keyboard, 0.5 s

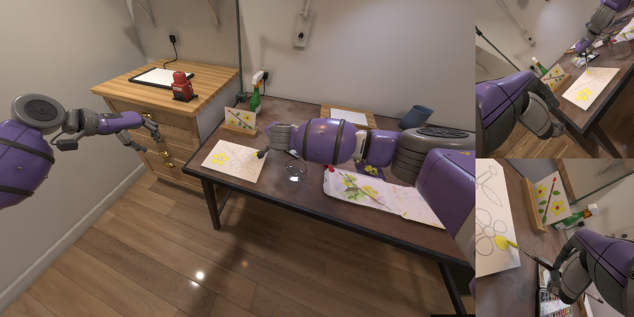R 165 451 526, 44 84 32, -32 -19 93, 0, tips 18 37 106, 19 54 108, 6 45 63, -10 43 56. L -272 333 382, 20 96 20, -69 28 -67, 32, tips 15 -23 124, 21 -70 126, 4 -70 125, -13 -71 122. Base. Camera 523, 0 72 69, 100 0 0

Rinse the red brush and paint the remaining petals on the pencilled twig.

R> a19 f10 w11
